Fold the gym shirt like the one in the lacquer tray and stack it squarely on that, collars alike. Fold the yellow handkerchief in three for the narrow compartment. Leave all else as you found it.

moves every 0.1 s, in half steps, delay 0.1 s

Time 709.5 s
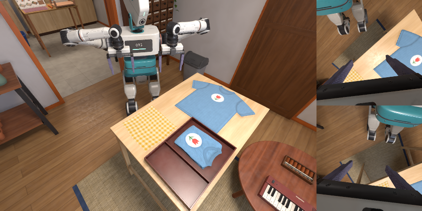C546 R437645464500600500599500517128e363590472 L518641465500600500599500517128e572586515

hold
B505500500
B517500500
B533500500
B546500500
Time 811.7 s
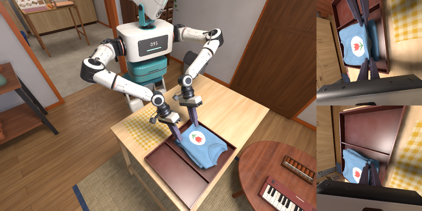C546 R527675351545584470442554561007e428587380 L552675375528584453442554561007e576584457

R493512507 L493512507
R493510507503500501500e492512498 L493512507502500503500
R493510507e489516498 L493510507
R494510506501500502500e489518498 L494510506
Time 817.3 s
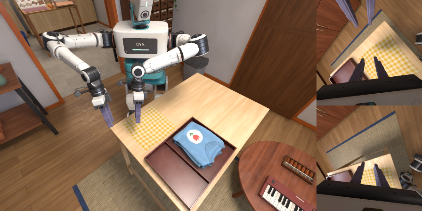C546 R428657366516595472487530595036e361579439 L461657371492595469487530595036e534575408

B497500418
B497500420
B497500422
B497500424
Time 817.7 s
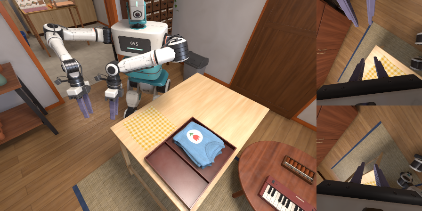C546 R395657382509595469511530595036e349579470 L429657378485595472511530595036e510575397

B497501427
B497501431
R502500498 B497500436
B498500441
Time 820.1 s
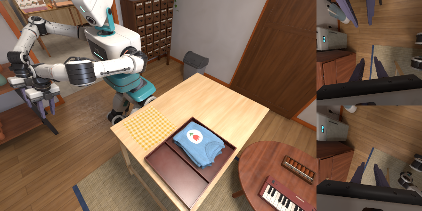C546 R314657393494595469552529580036e309579486 L343658374474595482552529580036e425575354

B509500500
B501500504
R501498502 B500500511
B501500519
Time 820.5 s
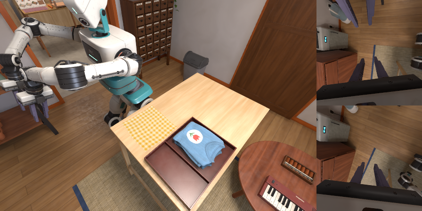C546 R312657389495595469551530581036e307579483 L341657371474595482551530580036e425575352

B502500527
R501500497 B503500535
L502498499 B503500542
B503500549
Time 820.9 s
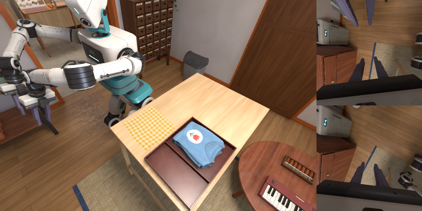C546 R319657378497595468544530585036e305579469 L349657363476595479544530585036e436575351

L502500500 B504500556
B504500562
B504500567
R502500500 B505501571
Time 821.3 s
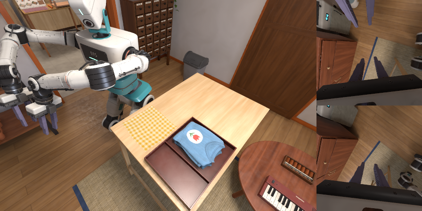C546 R332657360502595468530530591036e305579451 L365657350479595476530530591036e451575352

B505501574
B505500577
B505500579
L500500500 B505500581
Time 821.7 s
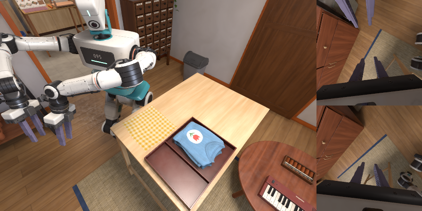C546 R362657336510595470506530595036e313579413 L396657335486595471506530595036e481575360

B505501581
B505501581
B505500579
B504500577
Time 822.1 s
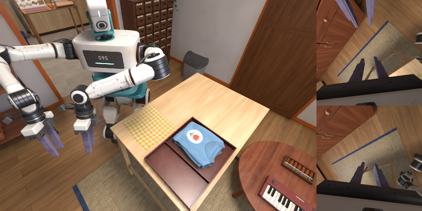C546 R395657321517595474482529594036e329579383 L428657328493595469482530594036e504575374

B504500574
B505500570
B505500566
B504501561
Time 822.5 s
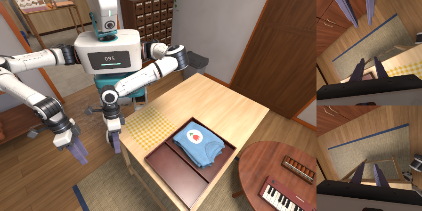C546 R426657315523595478461530587036e348579361 L457657329500595468462530587036e521575390

B503501555
B503500548
R499500499 B502500541
L497500500 B502500533
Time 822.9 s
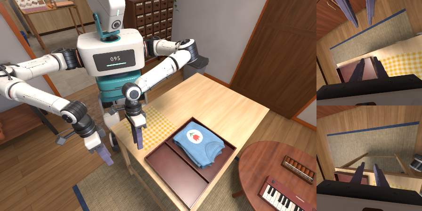C546 R450657315526595482448530580036e364579348 L478657334506595469448530580036e531575404

B502500526
R497500500 B501500518
L497500497 B500500510
hold
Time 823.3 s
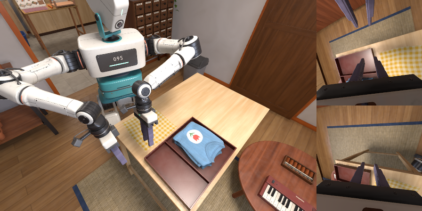C546 R460657316527595484442530576036e370579344 L487657337508595469442530576036e534575409

hold
hold
hold
R484500503498496504500 L506500508504494499500
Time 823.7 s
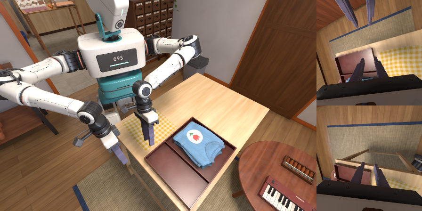C546 R460657316528595484442530576036e370579344 L487657337508595469442530576036e533575409

R468502506499490508500 L512500514509488498500
R464502509500488510500 L514500514509484498500
R467502514500488510500 L514502514510484500500
R468504518499490511500 L514504517510484500500
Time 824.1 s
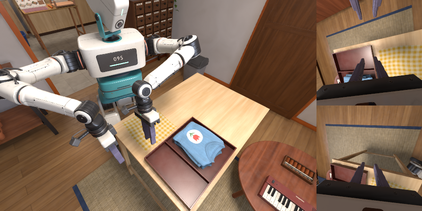C546 R454657318523596485435527571036e366578345 L489657340512596475436526572036e532575409

R470504520498490510500 L513504515509484498500
R469504523498488510500 L511504514509484498500
R471506527500488510500 L510504512510484500500
R473506533500482510500 L509506511507480502500
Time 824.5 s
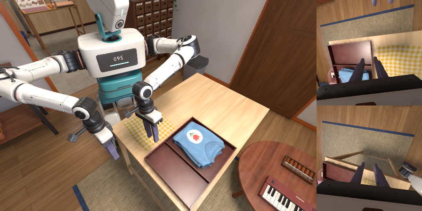C546 R447658322517597485427522565036e363577346 L492658343515598484427522565036e531575408

R475506539501476507500 L509506511502476506500
R476508546501474507500 L509506511499472506500
R479508553501472507500 L507508512499472506500
R482510559501472507500e491492505 L507510512501474507500
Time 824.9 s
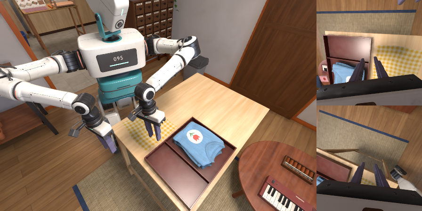C546 R442660332514598488416518551036e359577347 L494660345514598489415518550036e533576409

R484512562501472507500 L507512512501474507500
R487512566501472507500 L507512512501472507500
R490512566501472507500 L505514512501472507500
R494512565501474507500 L503514510499472506500
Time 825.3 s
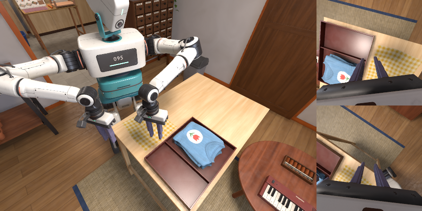C546 R438662346511599491406513531036e359576348 L496662348510599492406512531036e535577410

R497514562501474507500 L505514509499472506500
R502514556501472507500 L504514507501474507500
R507514552502472506500 L501514507501474507500
R511516548502472506500e539494494 L501514507499472506500
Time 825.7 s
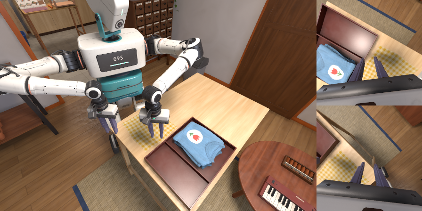C546 R438665359507599493401508511036e365576346 L496665350507600494401507511036e537579411

R517516546501472504500 L499516508501472504500
R524516548503472503500 L498516510503472503500
R527518551503472503500 L496518508501472502500e495498497
R528518552503472503500 L496520508500472503500
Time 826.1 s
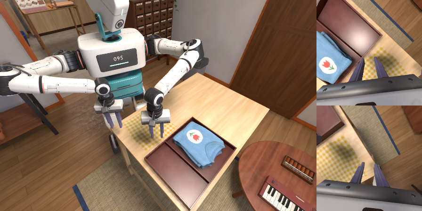C546 R442669370505600495401504489036e376576345 L496669352505600496401504489036e537580411

R531520553503472503500 L496518508501472504500
R535520552501472502500 L496520508503472503500
R535520552501472502500 L496522508501472502500
R532520548503472503500 L496520508501472502500
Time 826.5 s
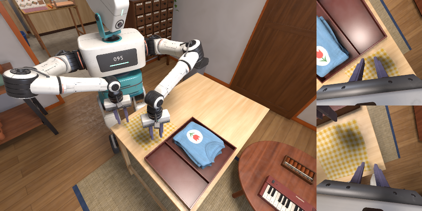C546 R449673381503600497405502468036e391578344 L495674354503600498405503468036e537581410

R530522545503472503500 L496520508501472504500
R528522539501472502500e555510509 L495520507501472504500
R527520535501470502500 L497520505503470503500
R522518526503472503500 L498520504501470502500
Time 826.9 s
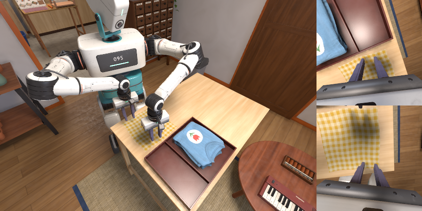C546 R456678391501600499415500448036e404581347 L494678355501600499415501448036e538583410

R517518520503474503500 L500520503500474503500
R513518513501484502500 L498518501500486503500
R510518509 L500516500
R505518506 L500516500500500500500
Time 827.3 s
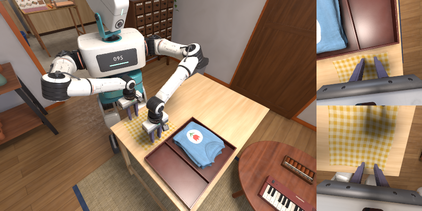C546 R459682395499600500424499435036e410585348 L494682356500600500424500435036e538585409

R504516505500500497500 L500516500
hold
R500502500500500500500
R500500500 L500500500
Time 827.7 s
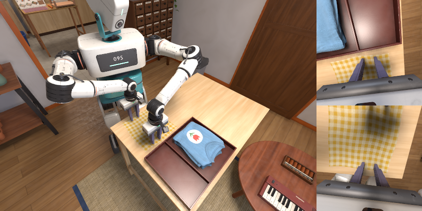C546 R460685396500600500424500435036e411586348 L494685356500600500424500435036e538586409

hold
L500502500
R501510504500502500500 L497510503502502499500
R504516507500504500500 L497516505
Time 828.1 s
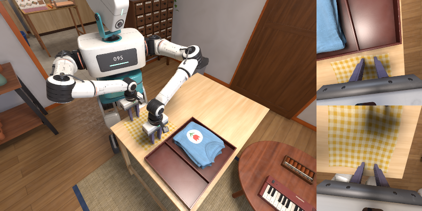C546 R460685396500600500424500435036e412587348 L494685356500600500424500435036e537587409

R502514506 L498508504500502500500
hold
R500502500 L500500500
R500502500 L500504500
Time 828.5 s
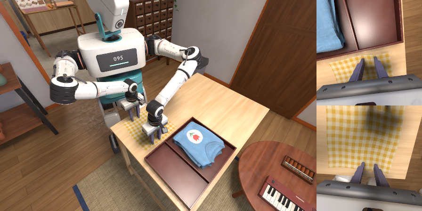C546 R461687397500600500423500437036e413588349 L494687357500600500423500436036e537587409

L500506500
R500502500 L500506500
R500504500 L500506500
L500506500
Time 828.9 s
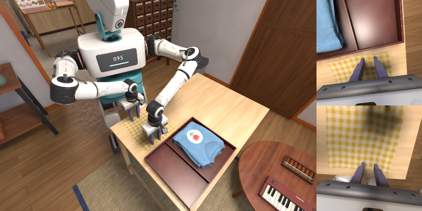C546 R461688397500600500423500437036e413588349 L494688357500600500423500436036e537588408

hold
R500504500 L500506500
hold
R500506500
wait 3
R500504500502500499490 L500506500500500500490
R500504500502500499490 L500506500500500500490
